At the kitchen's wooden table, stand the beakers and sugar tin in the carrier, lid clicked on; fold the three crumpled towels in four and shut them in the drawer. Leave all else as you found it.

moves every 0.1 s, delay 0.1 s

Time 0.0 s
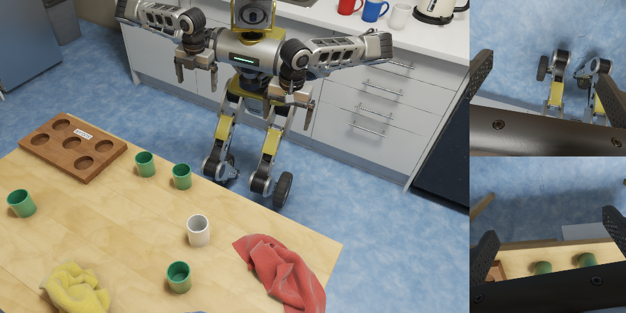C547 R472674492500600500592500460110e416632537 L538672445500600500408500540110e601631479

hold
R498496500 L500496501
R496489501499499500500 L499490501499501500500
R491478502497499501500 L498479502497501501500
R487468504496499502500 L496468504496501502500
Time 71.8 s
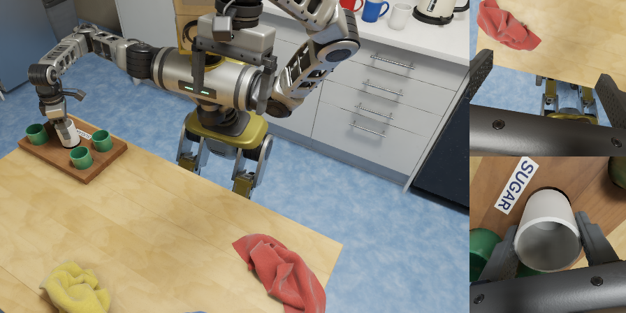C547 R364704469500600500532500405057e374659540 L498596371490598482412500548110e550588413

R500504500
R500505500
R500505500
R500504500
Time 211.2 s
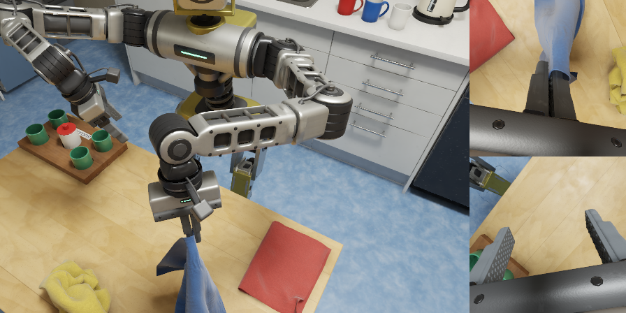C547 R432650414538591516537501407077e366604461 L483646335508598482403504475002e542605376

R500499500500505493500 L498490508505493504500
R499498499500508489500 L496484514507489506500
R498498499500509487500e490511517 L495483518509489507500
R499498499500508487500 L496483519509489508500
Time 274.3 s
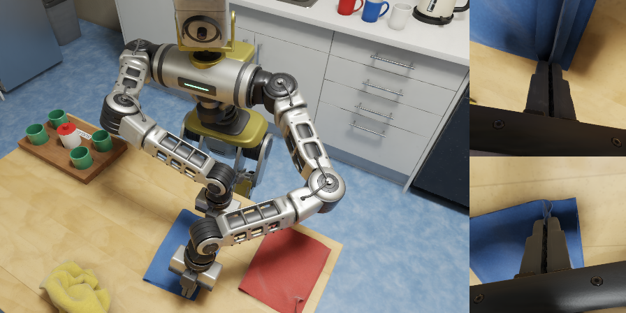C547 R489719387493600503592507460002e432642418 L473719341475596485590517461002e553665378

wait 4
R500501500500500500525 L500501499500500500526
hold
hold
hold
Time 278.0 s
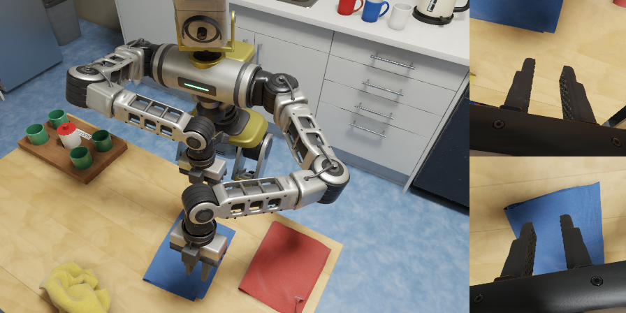C547 R482693397502600499592498460027e415626423 L481693341492598483592500460028e551652376

R492493505501500501500 L498492502
R495496504 L500494501
R498498502 L500497500
hold
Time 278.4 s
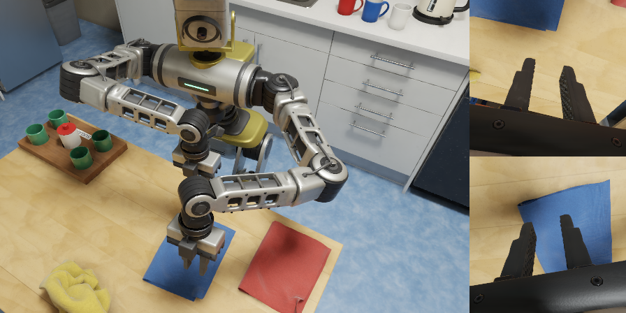C547 R478689400500600500591500460027e411623425 L480689342493598483592499460028e550650375

hold
hold
R497500501500500500540 L500501502501501500540
R494499501500500500540 L499502503501503500540
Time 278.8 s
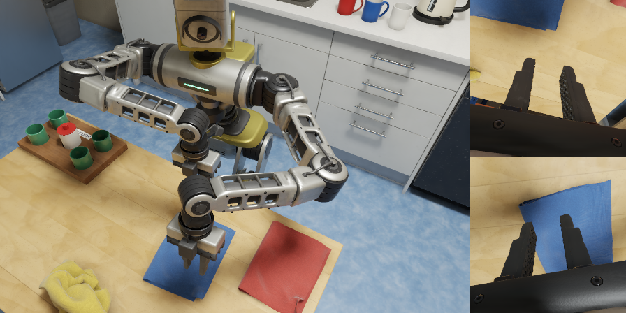C547 R478689400500600501591500460033e411623425 L480689342493598484592500460028e550650375

R489499501500500500540 L498502504500505500540
R486498502500500500540 L498503505500508499540
R482498503500500500525e485495507 L498504507501511499540
R478497503 L497505509502513499500
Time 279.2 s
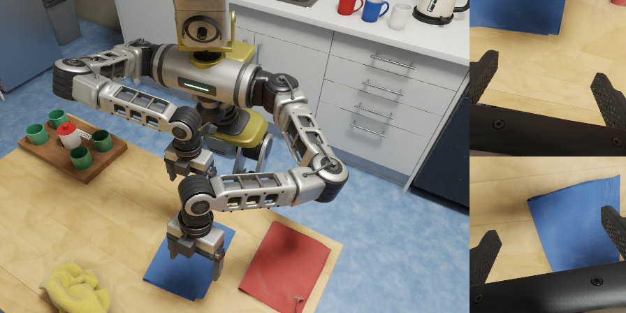C547 R473689401500600500591500460110e407623426 L479690344493599485587499451110e550651375

R474496503 L497505510502515498500
R471496504 L496506511502517498500
R470496504 L496506512502518498500
R470496504500499501500 L496506512501518498500
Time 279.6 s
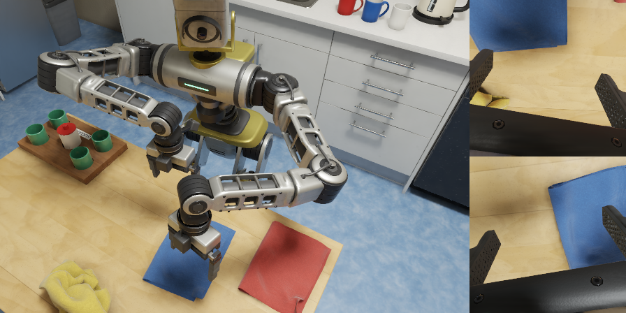C547 R460687403500600500592500460110e395622433 L478692349492599490571499429110e550652375

R469496504 L496507512501517498500
R469496504 L497507512502517499500
R470496503 L497507512502518499500
R471496501500500500500e480499518 L496506512502518498500
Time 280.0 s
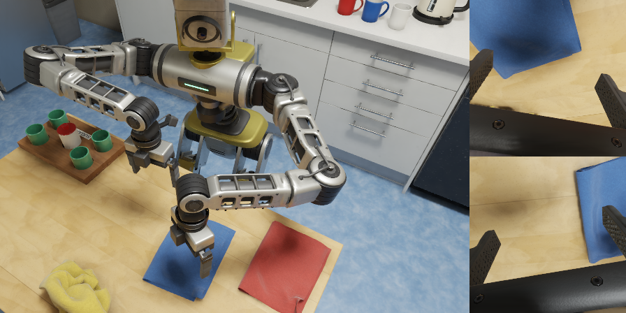C547 R446685405500600500592500460110e384622440 L477695354492600494549499413110e549653375

R472496497 L496506512502517498500
R474497492500499500500 L496507512502517498500
R478498485500498500500 L497508512501518498500
R480498480500498501500 L497509511501518498500
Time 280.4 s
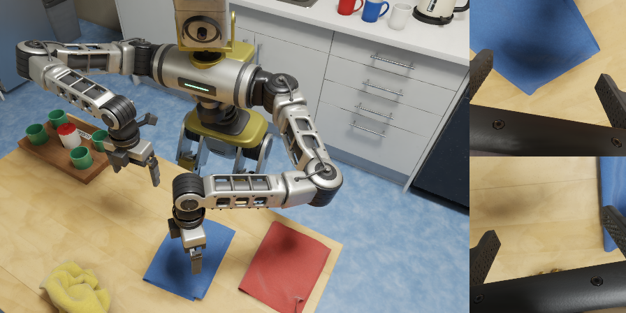C547 R436684403500600500592500462110e379623445 L475698359494600498527500404110e548654375

R482498477500498501500 L498511511501517498500
R483498474500497500500 L498512511501517499500
R483498473500497500500 L497512511500518499500
R483498474500497500500 L497512510500518498500
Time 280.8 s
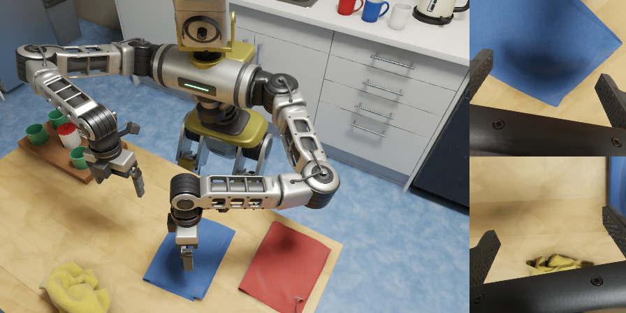C547 R427683391500600500594500466110e378626444 L474703364497600500497500400110e547657375

R483499474500497500500e506501494 L497512510500518498500e497501500
R483499474499498501500 L498513511500518499500
R484498474499498501500 L498514510500517499500
R484498475500497500500 L498515508500516499500
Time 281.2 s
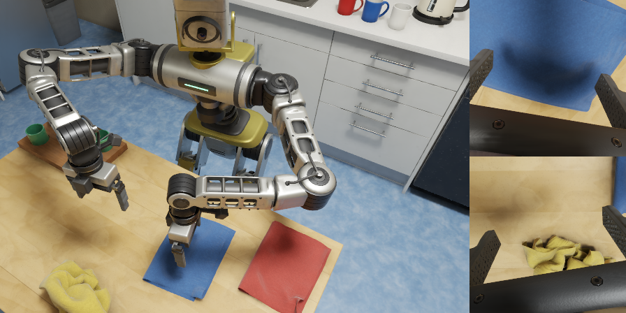C547 R420682381500600500595500469110e380626442 L473708369499600501473500404110e545657375

R485499477 L498516506500511499500
R487499480499498500500 L499518504500505499500
R489499483 L500518502
R491499486500499501500 L500515501
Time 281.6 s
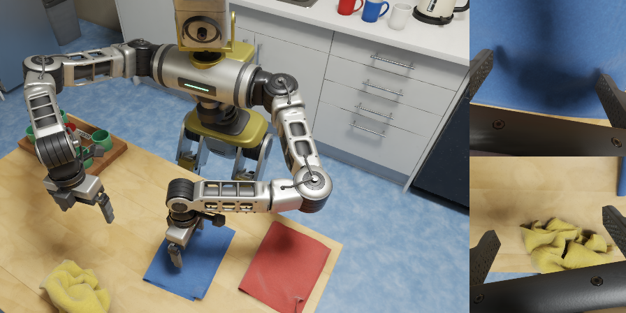C547 R414681372500600500596500472110e384628438 L473716371501600500460501408110e544661375

R494499490500499500500 L500512500
R496500493 L500509500
R498500497
L500501500
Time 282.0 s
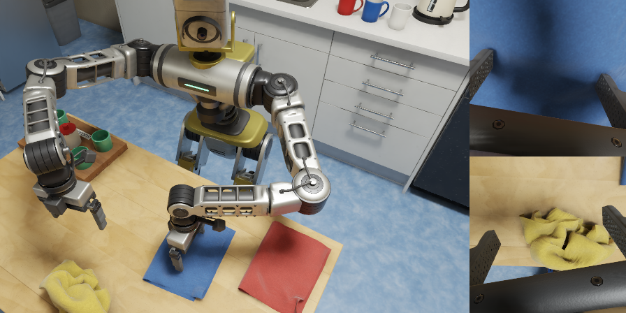C547 R411681368500600500596500473110e386629435 L473721371501600501460501408110e544663376

hold
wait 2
L500501500
L500502500
L500502500
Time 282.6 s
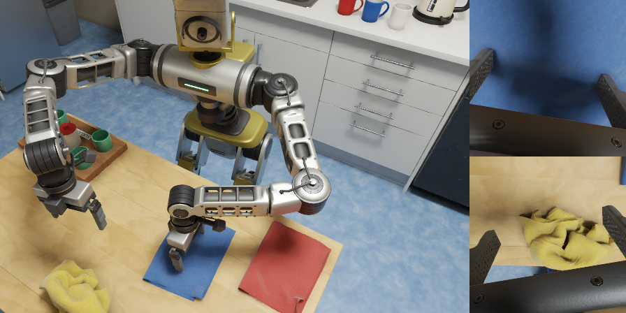C547 R411681368500600500596500473110e386629435 L473721371501600500460501408110e544663376

L500502500
L500502500
L500502500
L500502500
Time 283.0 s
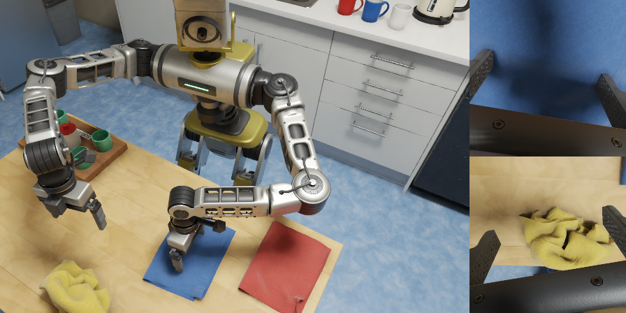C547 R411681368500600500596500473110e386629435 L473722371501600500460501408110e544664376

L500502500
L501503501
L503503502500501500500
L506503505
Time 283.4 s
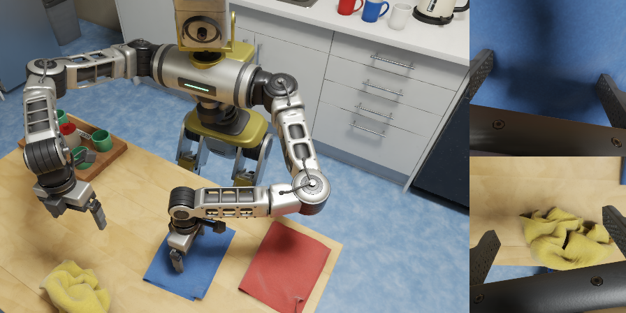C547 R411681368500600500596500473110e386629435 L473723371500600500460500408110e544664376

L510503507500501500500
L513503509500502500500
L514504510501502499500
L514504511501502499500
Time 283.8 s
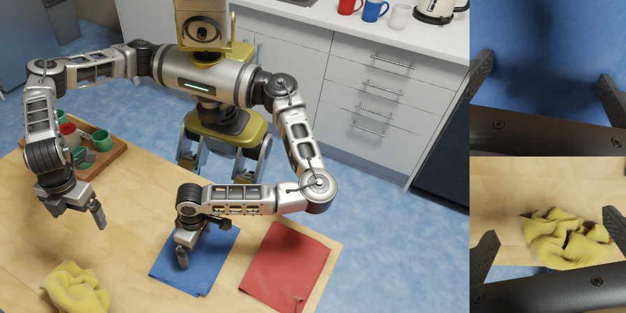C547 R411681368500600500596500473110e386629435 L477723374500600500458500409110e549664377

L514504511500503499500
L515504511
L515504511501502499500
L515504511501502500500
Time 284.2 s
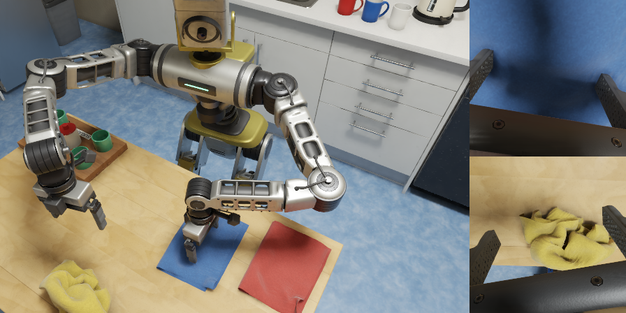C547 R411681368500600500596500473110e386629435 L483723378500600500455500411110e555664378

L515504511500503500500
L515504511500503499500
L515504511501502499500
L515504511501502499500
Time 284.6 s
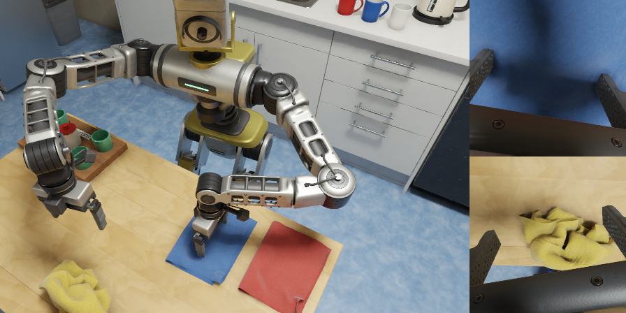C547 R411681368500600500596500473110e386629435 L488723382500600500452500412110e559664380

L514503511500502499500
L513503510500502499500
L512504509
L509504506501501500500
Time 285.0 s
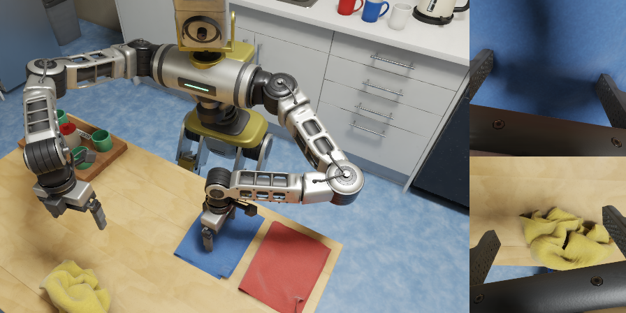C547 R411681368500600500596500473110e386629435 L493723386500600500450500413110e564663382

L506503504
L504503503500501499500
hold
hold
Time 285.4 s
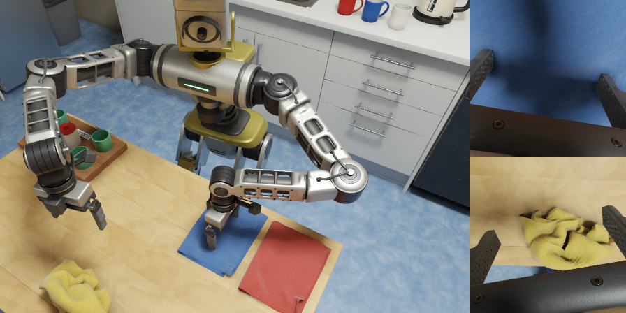C547 R411681368500600500596500473110e386629435 L495723387500600500449500414110e567663383

hold
L501494500
L501487501501500500490
L501479501500500500460
L502474501500502500460
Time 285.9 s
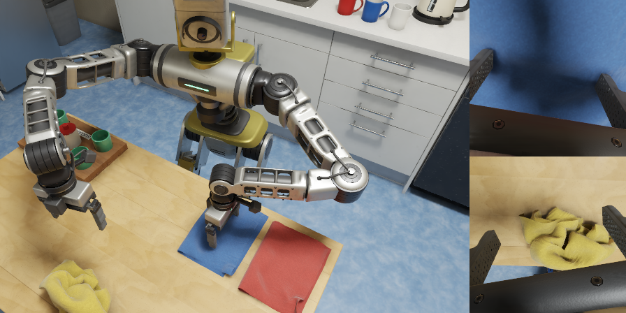C547 R411681368500600500596500473110e386629435 L495720387500600500449501414104e567662383

L504470501500507500481
L506469502500512500500
L507469503500515500500
L508469504501515500500
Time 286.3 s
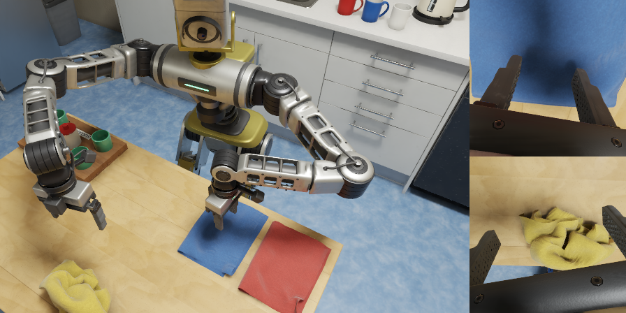C547 R411681368500600500596500473110e386629435 L497707388500600500441500419054e569657383

L508470504501515500500
L507473503500514500500
L506478502500511499500
L505482502500508499500
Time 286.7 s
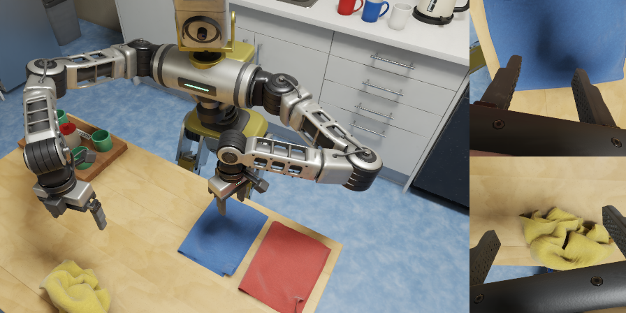C547 R411681368500600500596500473110e386629435 L501693389500600500423500436054e571650384

L502490501
hold
L500500500501500500500
hold
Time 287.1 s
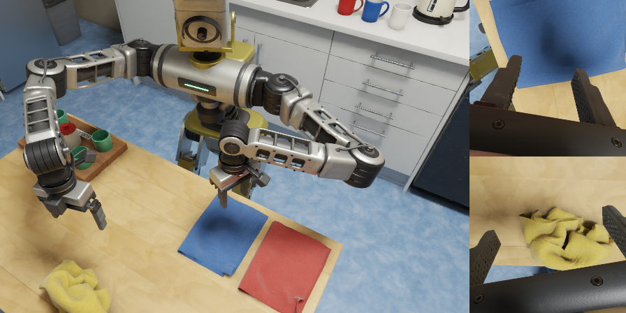C547 R411681368500600500596500473110e386629435 L501689390501600500420501441054e572649384

hold
R500500500500500500460
R499500500500501500460
R499501500500503500474
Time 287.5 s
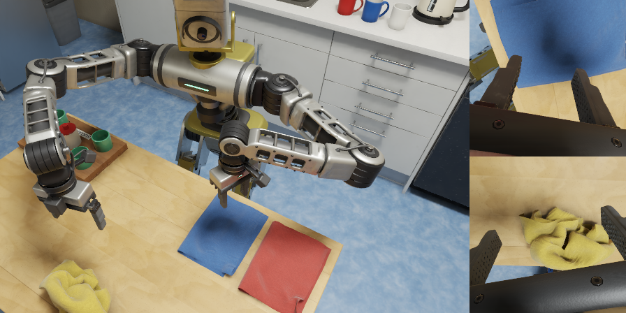C547 R411681368500600500596500473077e386629435 L501689390501600501420501441054e572649384

R499501501500504500500
R499501501501505499500
R499501501501507499500
R499502502501509499500
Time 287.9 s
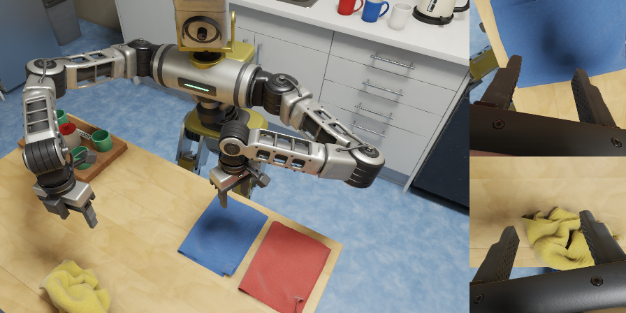C547 R411681368501600500595499468066e386630436 L502689390501600501420501441054e572649384

R499502502501510498500
R498502502501511498500
R498503502501513498500
R498503503501515498500
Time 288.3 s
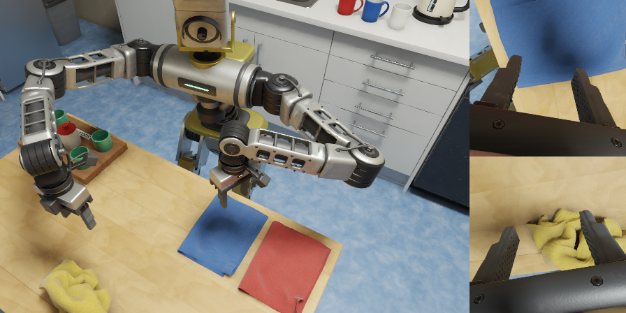C547 R410682369503600502589498454066e385630436 L501689390501600501420501441054e572649384

R497503503501516497500
R497503503501516497500
R498503503502517497500
R498503503502518497500
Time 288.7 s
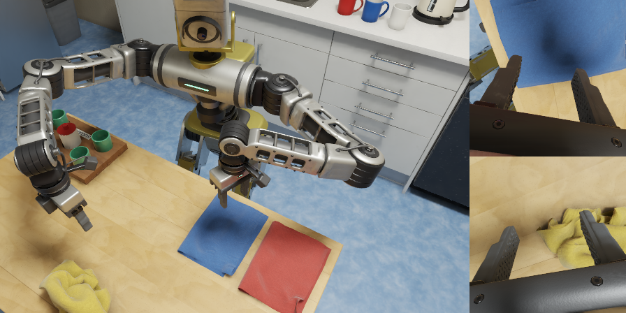C547 R409684370508600502575495434066e383631438 L501689390501600501420501441054e572649384

R497503503502518497500
R497503503502517498500
R497504503501517498500
R498504503501518497500
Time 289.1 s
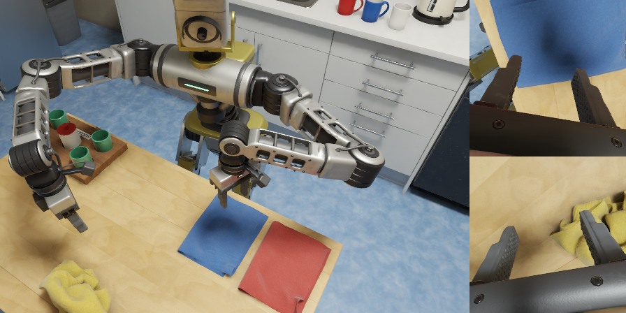C547 R408685371512599502555495416066e381632439 L501689390501600501420501441054e572649384

R498503503502518497500
R497503503502517497500e495498506
R497503503501517497500
R497502503501518497500
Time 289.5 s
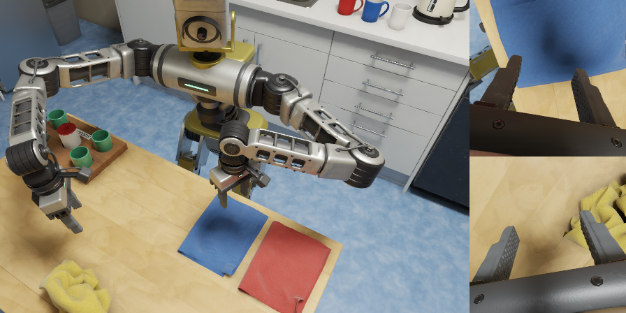C547 R407687373517599500530495405066e378632442 L502690390501600501420501441054e572649384

R497503502502518497500
R498503502502517497500
R498503503502517497500
R497503503501518497500
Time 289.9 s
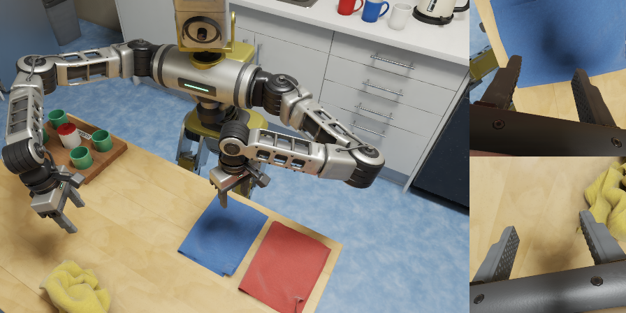C547 R406688374521598497500497400066e375633446 L501689390501600501420501441054e572649384

R497504502501518497466
R497504502501517497500
R497504502501516498500
R498503501501510499500
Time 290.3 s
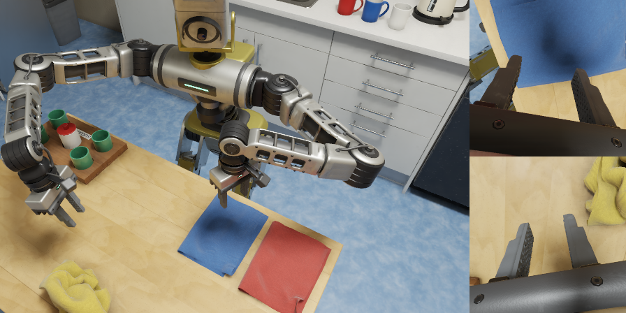C547 R405690375524597492473499404032e372633449 L501689390501600501420501441054e572649384

hold
hold
hold
R499503500497507498500
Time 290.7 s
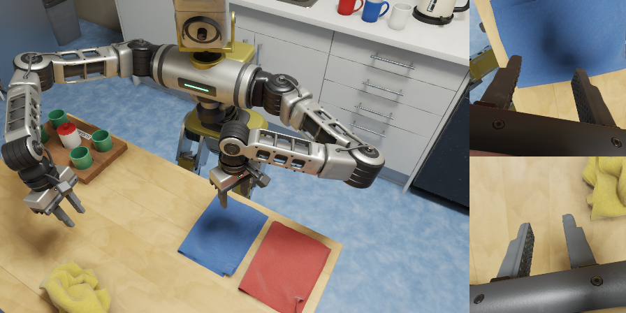C547 R404690375524597492468500405032e372634449 L501689390501600501420501441054e572649384

R498506499494514497500
R497508499494516497500
R498509498494516496500
R497509498493516496500e491500514
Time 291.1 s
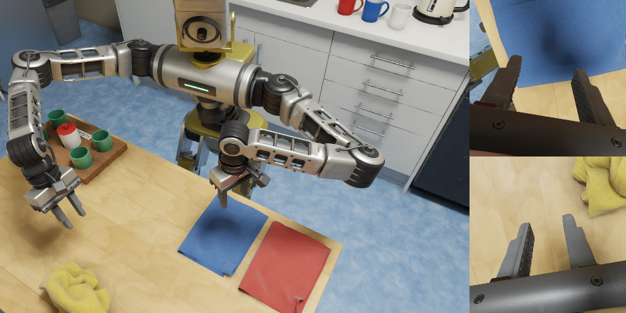C547 R403693375525595479450495414032e368635454 L501689390501600501420501441054e572649384

R496509498493517497500
R497508498493517497500
R497509498494516497500
R496508498494516497500
